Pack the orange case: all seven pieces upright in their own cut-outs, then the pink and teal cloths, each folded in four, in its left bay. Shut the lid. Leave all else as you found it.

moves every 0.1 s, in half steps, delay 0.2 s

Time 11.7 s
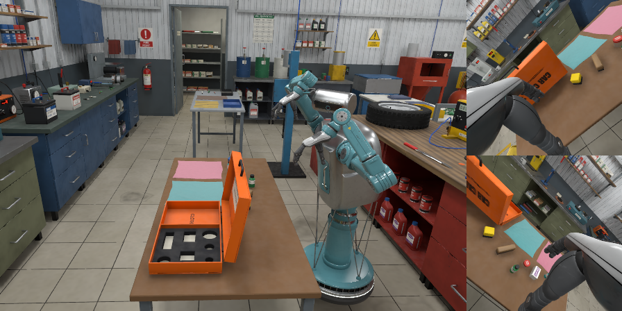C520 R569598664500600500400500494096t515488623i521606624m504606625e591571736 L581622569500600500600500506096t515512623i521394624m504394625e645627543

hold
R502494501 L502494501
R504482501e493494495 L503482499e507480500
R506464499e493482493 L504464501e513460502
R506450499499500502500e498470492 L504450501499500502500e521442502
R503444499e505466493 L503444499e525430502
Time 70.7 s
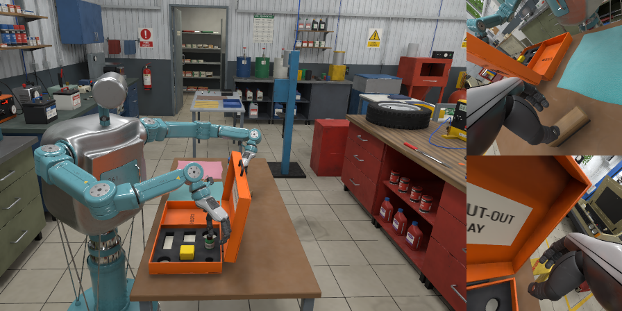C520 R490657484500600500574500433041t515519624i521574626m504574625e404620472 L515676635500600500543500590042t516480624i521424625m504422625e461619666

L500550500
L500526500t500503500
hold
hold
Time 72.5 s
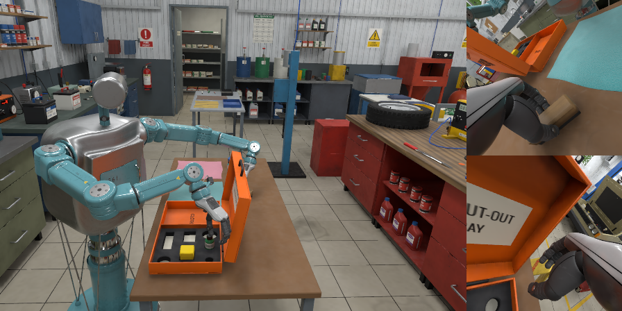C520 R490657484500600500574500433041t515519624i521574626m504574625e404620472 L515687635500600500543500590028t515476624i521433625m504433625e462624664

R470500487 L500458500e500476510
R451500476 L500430500i500514496
R435500468 L500408500500498500500t502477493m500510497
R427500465 L497400498500492500500
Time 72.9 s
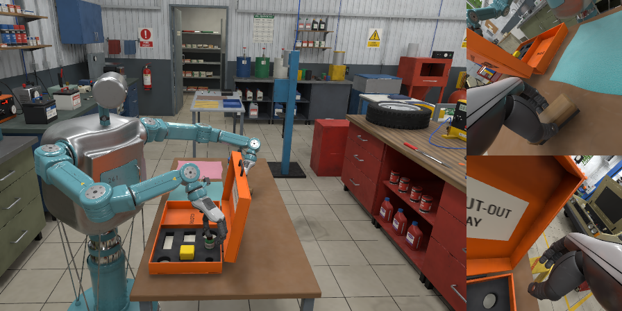C520 R486657482500600500574500433041t515519624i521574626m504574625e402620470 L515681635500600500543500590026t515474624i520433625m504433625e461621665

R429500466 L492408497500484500500
R443500473 L491440496500472500500
R461500483 L489474495499466502500
R480502491 L489494495499462502500
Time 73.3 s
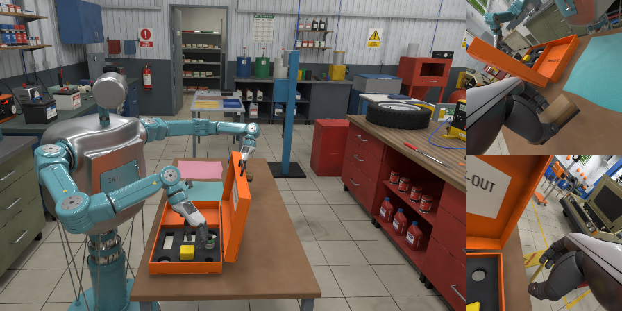C520 R471657475501600500574499433041t515519624i521574626m504574625e390623459 L514661635501600500536499593026t515474624i521433625m504433626e459614670

L489498495498462499500
R500500500 L487498494498462499500
L487498494499462502500
L487498494499462502500
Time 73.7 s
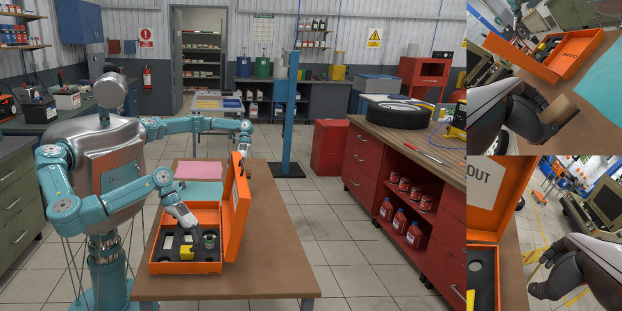C520 R467657473500600500574500433041t515519624i521574626m504574625e385624455 L511660634500600500505500600026t516474624i521433625m504433626e450611680

L487496494500462500500
L487496494500462500500
L487496494498462499500
L487498494498462499500t501477493m501510496
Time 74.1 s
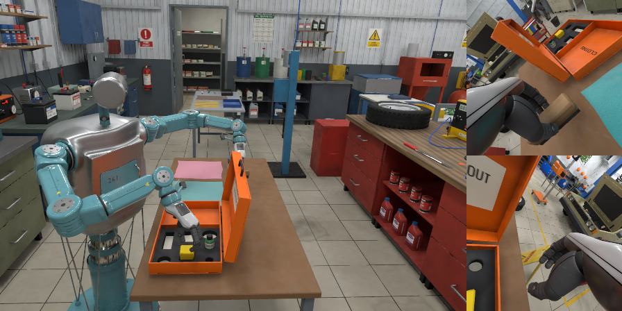C520 R467657473500600500574500433041t515519624i521574626m504574625e385624455 L509659632500600501481499598026t516474624i521433625m504433626e444608684

L487496494500462500500
L487496494500462500500
L487496494498462499500
L487496494498464499500e475490512
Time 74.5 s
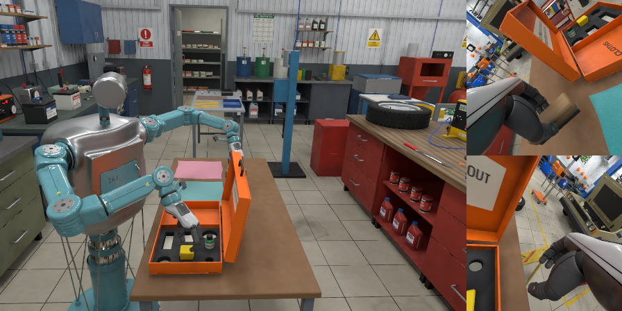C520 R467657473500600500574500433041t515519624i521574626m504574625e385624455 L506658631500600501451500587026t515475624i521433625m505433626e436603689

L487496494499464502500e479494510
L488498492499462502500
L487498494500462500500
L487496494500462500500
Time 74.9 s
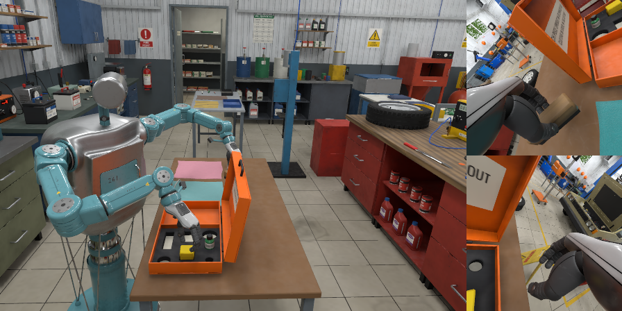C520 R467657473500600500574500433041t515519624i521574626m504574625e385624455 L504658630500600500432500573026t515475624i521433625m505433626e432602691

L487496494500462500500
L487498494500460500500
L487498494499460502500
L488496492499462502500
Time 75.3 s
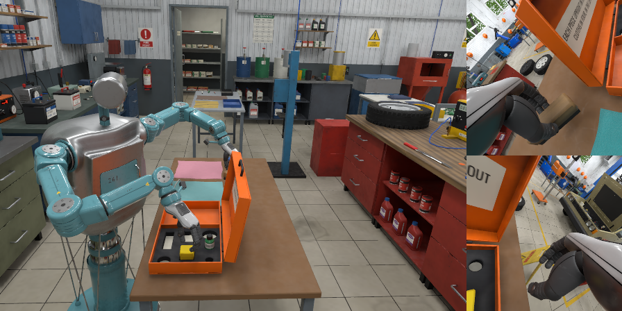C520 R467657473500600500574500433041t515519624i521574626m504574625e385624455 L501657628500600500412500548026t515475624i521433625m505433626e430599692

L488496492500466500500
L492498494500474500500
L494498498500482500500
L497500498500490500500
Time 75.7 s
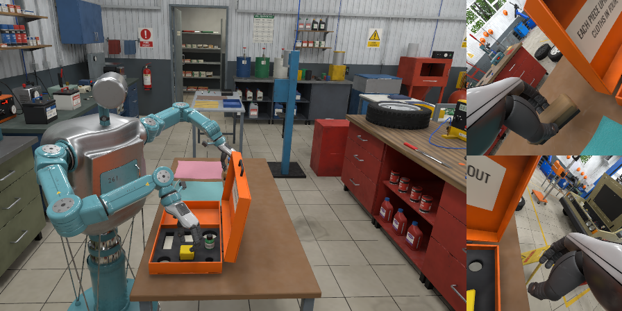C520 R467657473500600500574500433041t515519624i521574626m504574625e385624455 L499657627500600500404500527026t515475624i521433625m505433626e430600692

L498500499
hold
hold
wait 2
R498500499
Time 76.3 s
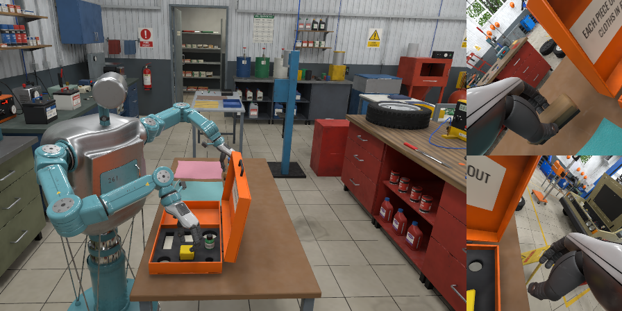C520 R467657473500600500574500433041t515519624i521574626m504574625e385624455 L498657627500600500402500521026t515475624i521433625m505433626e431600691

hold
hold
Lt500477493m500511495
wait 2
B499497504
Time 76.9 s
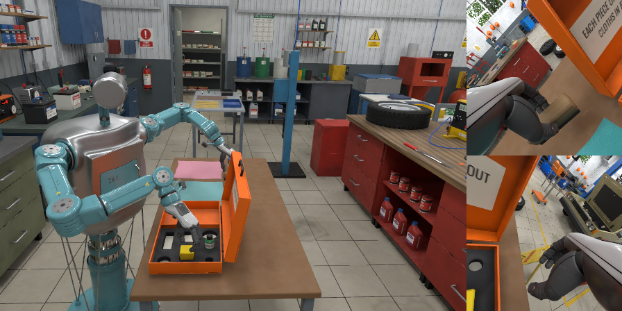C520 R467657473500600500574500433041t515519624i521574626m504574625e385624455 L498657627500600500402500521026t515475624i521433625m504433625e431600691

B497488518
B495477536
B493468550
B492464557
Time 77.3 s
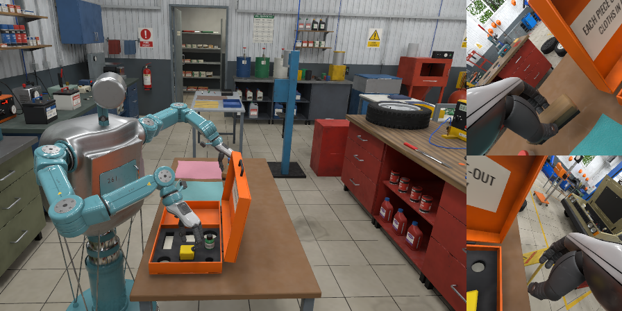C520 R470657476500600500578500437041t515519624i521574626m504574625e389624453 L492657631500600500401500516026t515475624i521433625m504433625e421600692

B492464558
B493467552
B495475539
B497487521
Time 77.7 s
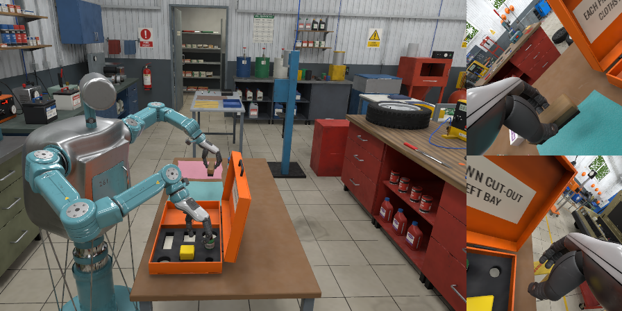C520 R475657484500600500587500450041t515519624i521574626m504574625e397624449 L473657640500600500400500501026t515475624i521434625m504433625e398600690

hold
hold
hold
hold
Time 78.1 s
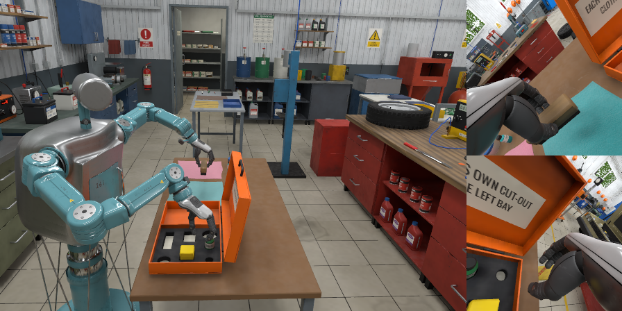C520 R477657487500600500589500455041t515519624i521574626m504574625e402624448 L466657643500600500400500495026t515475624i521434625m504433625e385600688

hold
hold
L500500483
L497500462
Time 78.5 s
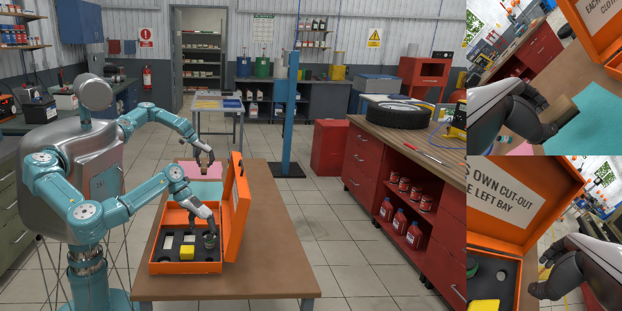C520 R476657487500600500589500455041t515519624i521574626m504574625e402624448 L466657643500600500400500495026t515475624i521434625m504433625e385600688

L495500436
L495498415
L494498402
L495500397
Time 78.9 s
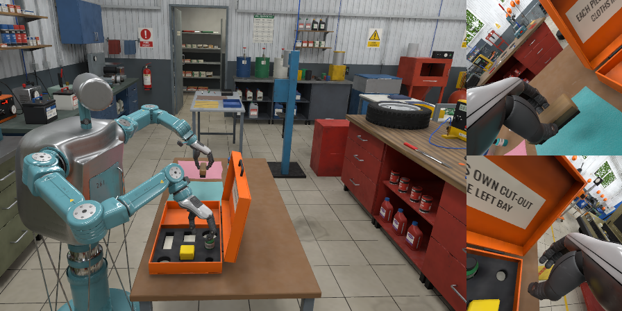C520 R476657487500600500589500455041t515519624i521574626m504574625e402624448 L465657633500600500400500495026t515475624i521434625m504433625e390603687

L494500395
L493500393
L490500394e601544426
L487500394
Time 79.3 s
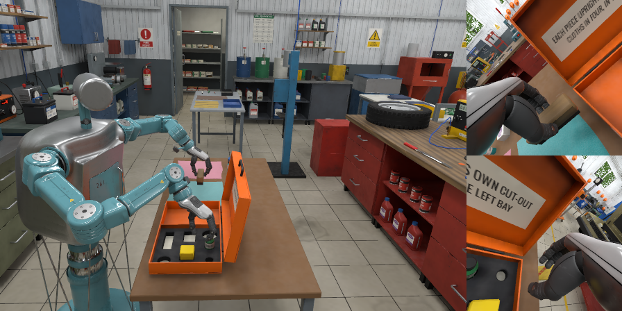C520 R476657487500600500589500455041t515519624i521574626m504574625e402624448 L464657611500600500400500495026t515475624i521434625m504433625e409614680

L483498397
L479500396
L476500397e574502395
L473500397e566472395
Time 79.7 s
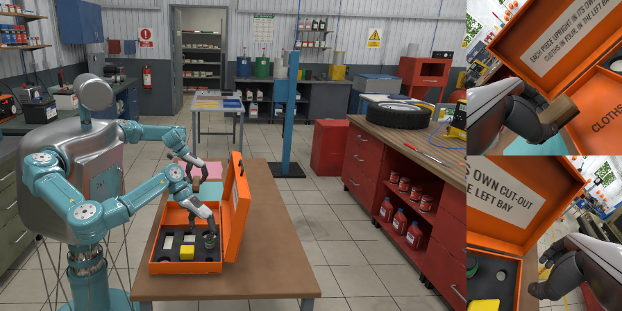C520 R476657487500600500589500455041t515519624i521574626m504574625e402624448 L461657589500600500400500495026t515475624i521434625m504433625e429623662

L470498398e559454392
L469500399e548448390
L469500399502500501500e539444386
L469500399e527438385
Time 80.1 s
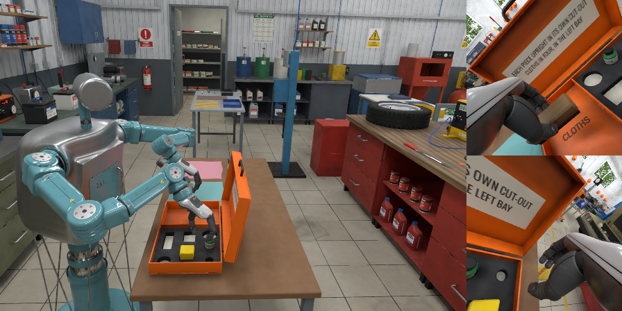C520 R476657487500600500589500455041t515519624i521574626m504574625e402624448 L454657564500600501400500495026t515475624i521434625m504433625e445616634

L469500399e514434386
L469498399e502434387
L469498399e491438390
L470504402e483464394
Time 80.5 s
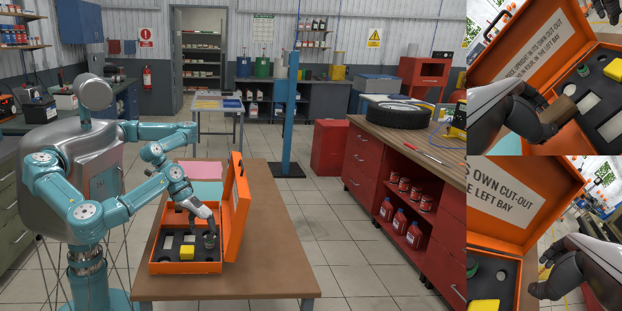C520 R476657487500600500589500455041t515519624i521574626m504574625e402624448 L448657546500600502400500495026t515475624i521434625m504433625e449606615

L474526414e481504410
L478550432
L488570460e489556456
L496578485e496572485
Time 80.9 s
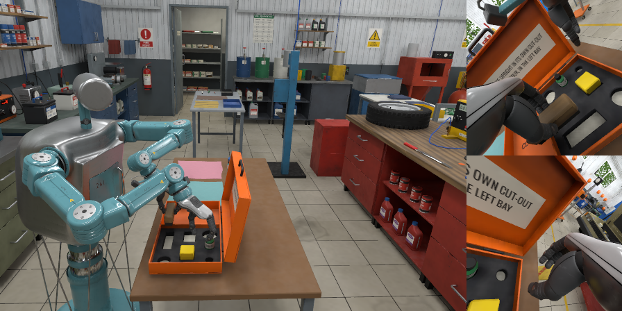C520 R476657486500600500589500455041t515519624i521574626m504574625e402624448 L442660526500600502400500494026t515475624i521434625m504433625e446599593

L498568499e499570502
L499548502e498548503
L500524500
L500508500
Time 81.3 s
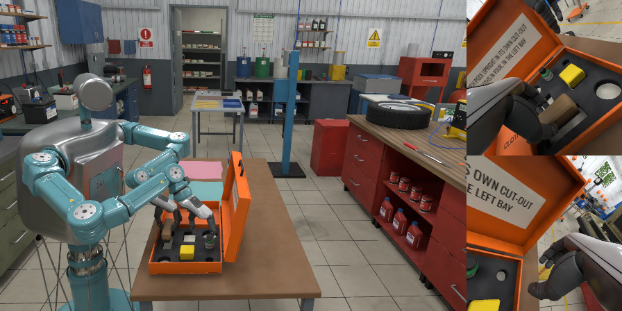C520 R476657487500600500589500455041t515519624i521574626m504574625e402624448 L441675523500600501400500495026t515475624i521434625m504433625e444612587

hold
hold
hold
Lt502478493
hold
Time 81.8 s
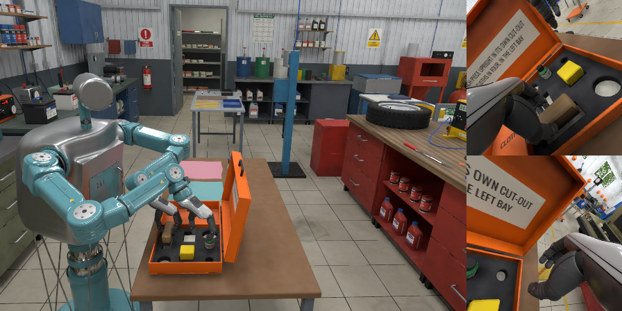C520 R476657487500600500589500455041t515519624i521574626m504574625e402624448 L441677523500600501400500495026t515475624i521434625m504433625e444615587

L502498501
hold
hold
hold
L499508502
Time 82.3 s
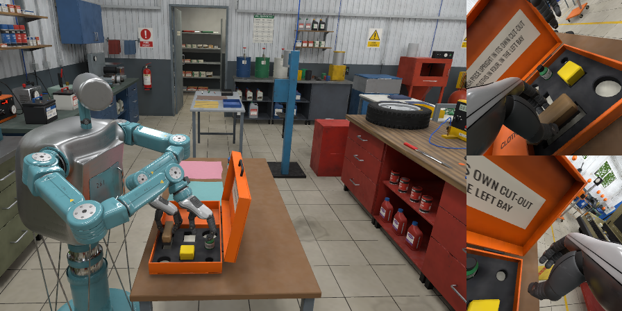C520 R476657487500600500589500455041t515519624i521574626m504574625e402624448 L441677523500600501400500495026t515475624i521434625m504434625e444615587

L499516502
L500522500
L498524499e497526501
L500524500e496532502
L500522500e495530504
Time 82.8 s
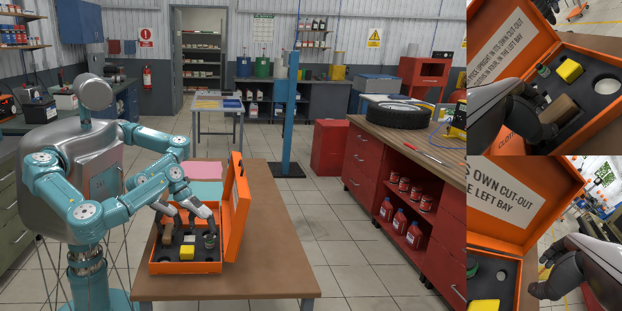C520 R476657487500600500589500455041t515519624i521574626m504574625e402624448 L441680523500600501400500495026t515475624i521434625m504434625e444618587

L500516500
L500510500
L500504500498500499500
hold
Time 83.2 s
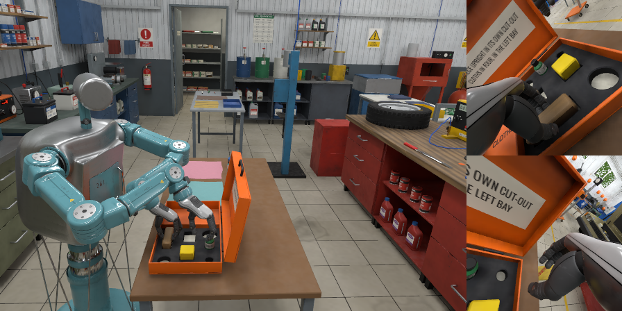C520 R476657487500600500589500455041t515519624i521574626m504574625e402624448 L441684523500600501400500495026t515475624i521434625m504434625e443622588

hold
Lt501483496i499510497m500509497
Lt500494499i500503499m500503499
Lt500501500i500499500m500499500
Lt500501500
Lt500501500i500498500m500498500
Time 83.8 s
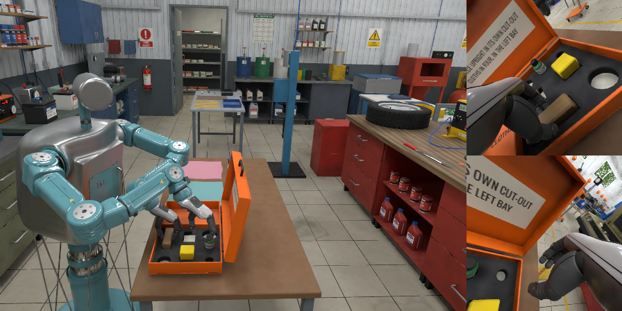C520 R476657487500600500589500455041t515519624i521574626m504574625e402624448 L441685523500600500400500495027t515476624i521434625m504434625e443623588

Lt500502500i500498500m500498500
Lt500504500i500495500m500495500
hold
Lt500502500
hold
L500496500t500499500m500499500
